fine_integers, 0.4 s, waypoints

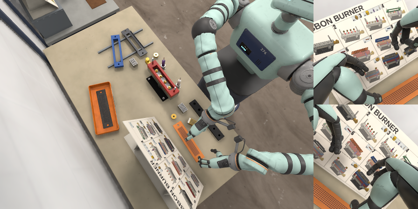R 558 159 161, 6 11 -99, 100 -6 5, 40, tips 13 3 97, 13 75 99, 5 36 62. L 564 254 154, -4 -44 -90, -100 7 2, 52, tips 12 -7 104, 17 -71 105, 4 -71 105. Base. Camera 775 154 940, -20 -25 -95, -83 56 2
55778,15857,16127,-22497,-21218,-1862,4010,1271,324,9750,1294,7541,9864,521,3648,6203,56426,25421,15413,18933,-20153,4245,5167,1246,-708,10413,1746,-7122,10525,351,-7149,10480,0,0,0

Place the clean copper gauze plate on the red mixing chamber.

55982,15459,16074,-22468,-21193,-1886,4036,1270,275,9800,1298,7538,9869,523,3648,6214,56624,25029,15382,18959,-20167,4171,5155,1255,-674,10414,1743,-7143,10525,349,-7178,10489,-179,913,103
